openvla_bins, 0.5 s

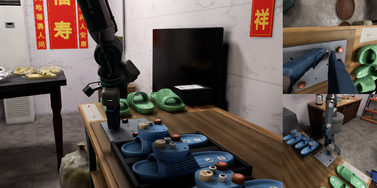R -85 89 907, 1 84 55, 4 -55 84, 17. Camera 322, 0 -98 -22

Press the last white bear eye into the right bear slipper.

128 135 129 129 127 127 37
